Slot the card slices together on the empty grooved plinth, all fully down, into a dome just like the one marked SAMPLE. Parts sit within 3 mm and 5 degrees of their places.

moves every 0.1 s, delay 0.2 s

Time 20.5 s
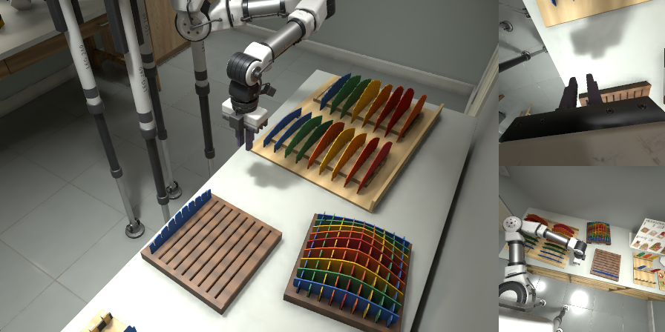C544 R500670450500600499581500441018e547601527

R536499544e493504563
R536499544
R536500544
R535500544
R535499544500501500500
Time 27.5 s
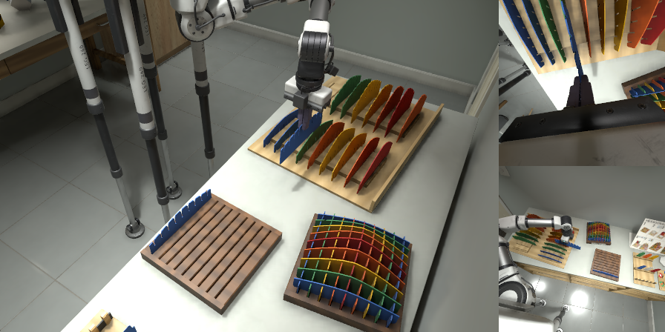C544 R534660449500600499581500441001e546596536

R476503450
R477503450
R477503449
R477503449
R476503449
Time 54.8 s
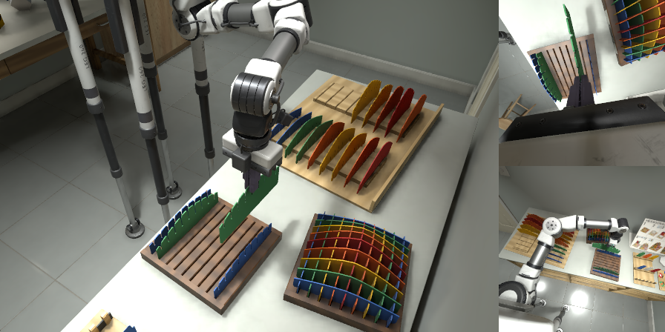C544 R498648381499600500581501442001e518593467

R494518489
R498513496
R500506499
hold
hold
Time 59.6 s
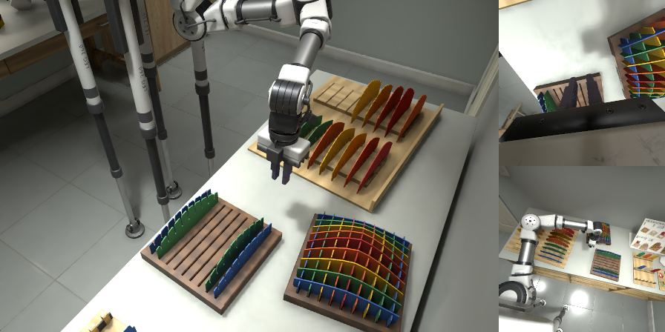C544 R522665415500600498581499442018e543595507

R533499546
R532499546
R532499546
R533499546
R533499546
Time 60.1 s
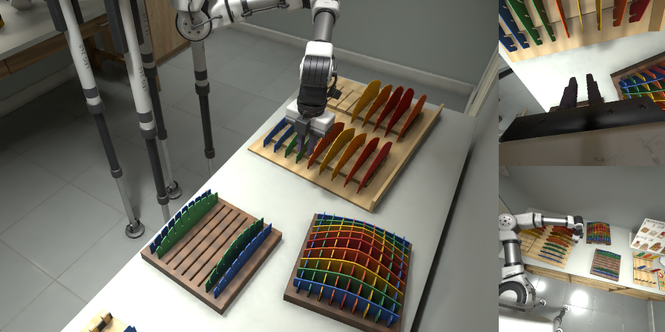C544 R539665440500600499581499441018e546594533

R532499546
R532499546501501500500
R533499546
R533499546
R533499546
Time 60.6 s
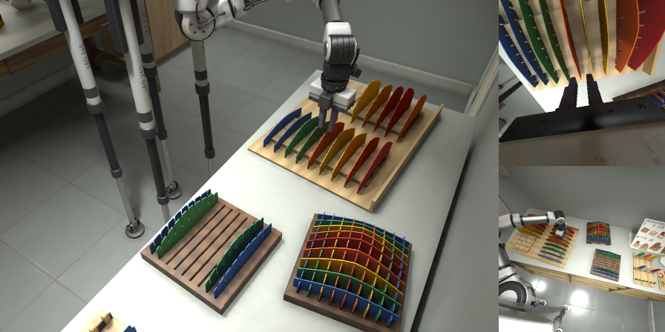C544 R557664464500600499580499441018e542594556

R532499546
R532499546
R533499546
R533499546500501500500
R533499546
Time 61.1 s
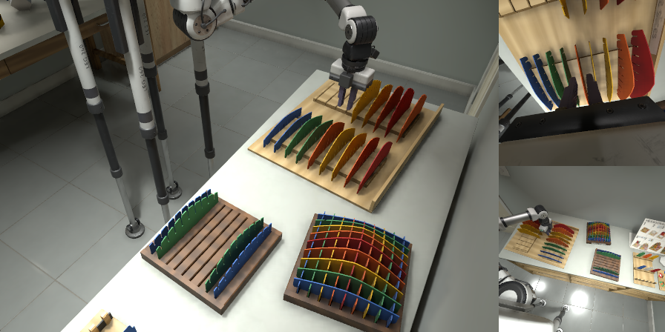C544 R574664489500600499580499441018e535596573

R533499546
R533499546
R532500545
R530501542
R525505536
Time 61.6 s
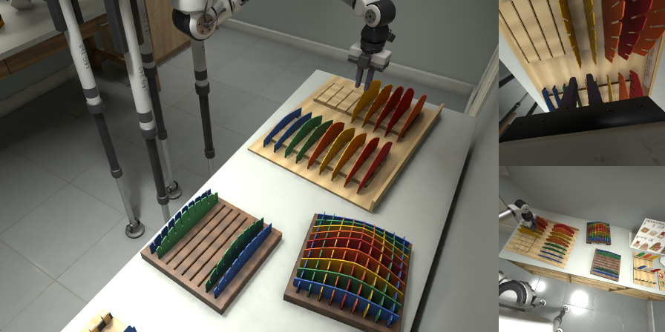C544 R591663514500600499580499440018e530599582

R520509528501501499500
R512511517
R505509507
R502506502
hold
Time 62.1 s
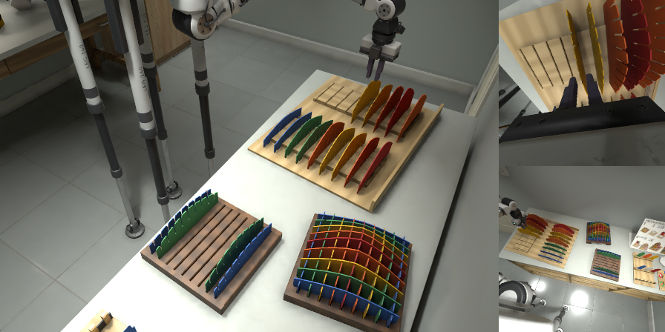C544 R601667529501600499579499439018e529602584

hold
hold
hold
R499503500
R500508500
R500513500
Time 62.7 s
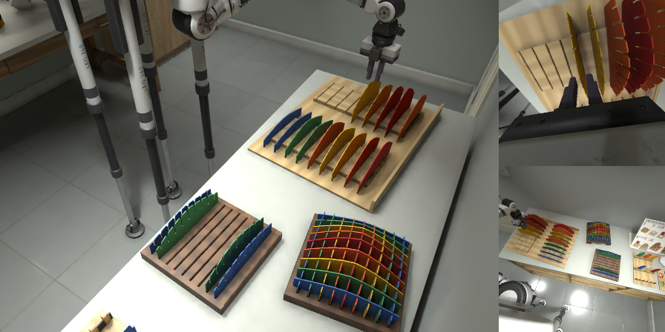C544 R602668529501600500579499439018e530603584

R500514500
R500512500
R500508501
R500504501
hold
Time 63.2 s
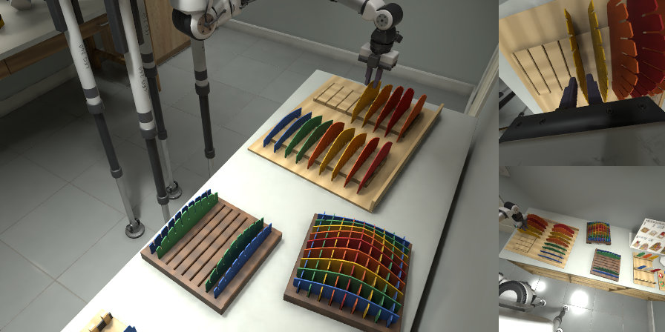C544 R602674529501600500579499439018e530606584

hold
R500500500500500500482
hold
hold
hold
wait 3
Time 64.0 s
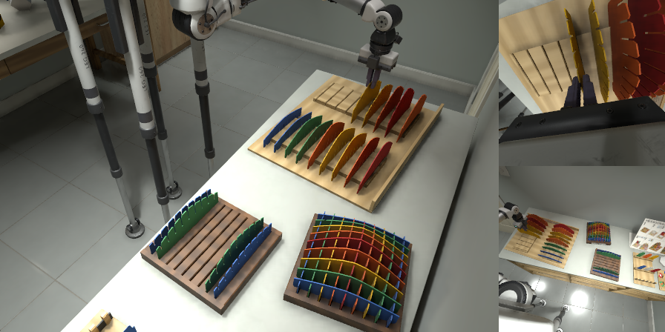C544 R602675529501600500579499439002e530606584

hold
R500493500
R500485500
R500473500
R500463499
R497453496
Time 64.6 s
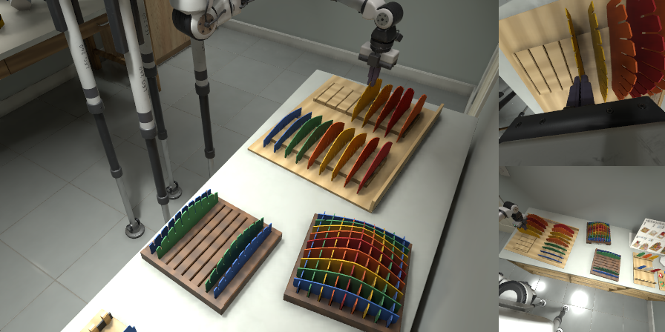C544 R602670529501600500579499439001e529603584

R492450491
R481458481500499500500
R470470470
R463484462
R460494459e499487494
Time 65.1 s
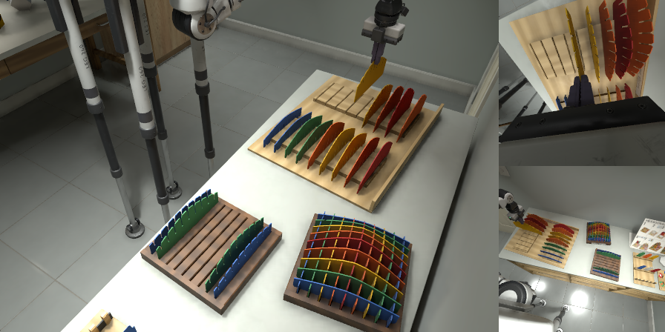C544 R596648523502600499580498440001e527591583

R460500458e503497494
R460499459e508506492
R460499459
R460499459
R459499458500499501500
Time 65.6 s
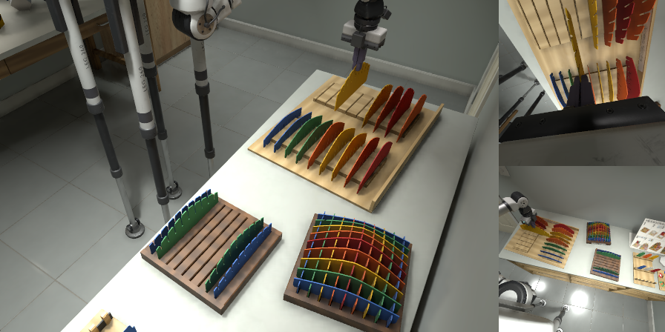C544 R575645502501600500580499440001e529589579

R459499458e513500478
R460499458e517509476
R460499459e516505472
R460499459
R460499459
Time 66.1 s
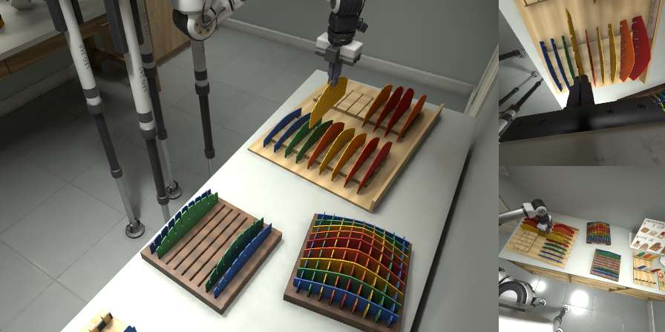C544 R554644479501600500580499441001e536589566

R460499459e513501461
R460499459499499500500e514509458
R460499459e511505455
R460499458
R459499458
